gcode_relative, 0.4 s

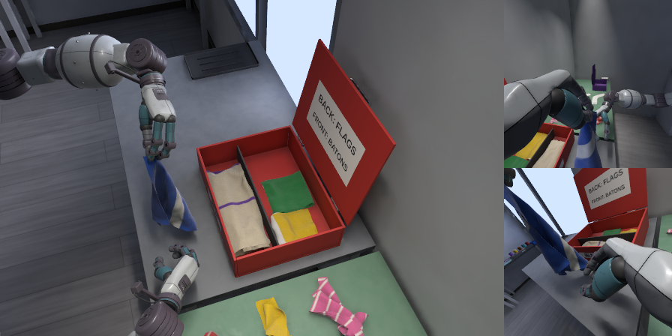R 797 -91 151, -26 80 -54, 95 31 1, 24, tips 21 36 153, 30 80 154, 6 80 154. L 828 56 419, -37 -52 -77, -44 83 -35, 0, tips 21 -51 151, 30 -69 154, 6 -70 152. Base. Camera 838 -705 1254, 20 59 -78, 95 -32 0

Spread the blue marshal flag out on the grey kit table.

T1 G91 G1 X13.2 Y11.8 Z3.1 A11.6 B4.2 C3.0 S24.0
T2 G91 G1 X0.1 Y1.0 Z9.5 A-0.2 B0.3 C-8.3 S0.0
